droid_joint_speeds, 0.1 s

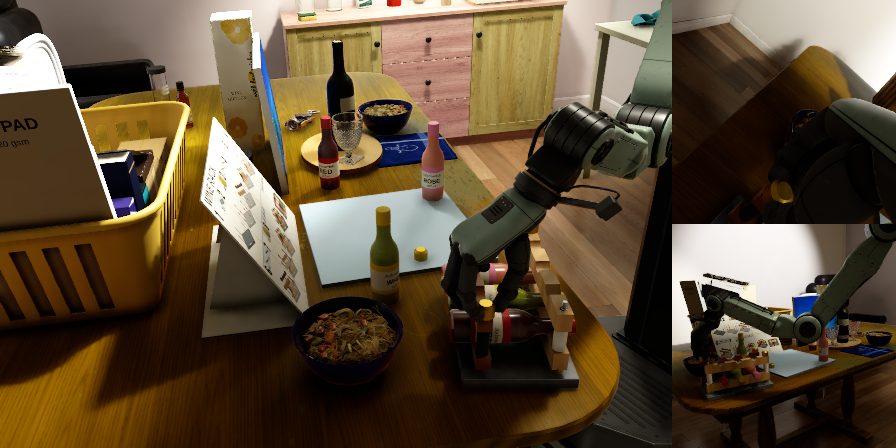R joints -22 32 82 -22 -84 34, 736 203 140, 0 -1 -100, 96 -27 0, 17, tips 21 39 148, 31 75 149, 7 74 148, -14 48 75. Torso joints 624. Base. Camera 1233 746 666, -39 -79 -47, -88 47 -6

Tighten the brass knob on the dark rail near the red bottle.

[-0.15, 0.18, -0.33, -0.48, -0.28, 1.04, 0.98, 0.000, 0.000, 0.000, 0.000, 0.000, 0.000, 0.000, 0.000, 0.000, 0.000, 0.000, -0.013, 0.000, 0.000, 0.000, 0.00]
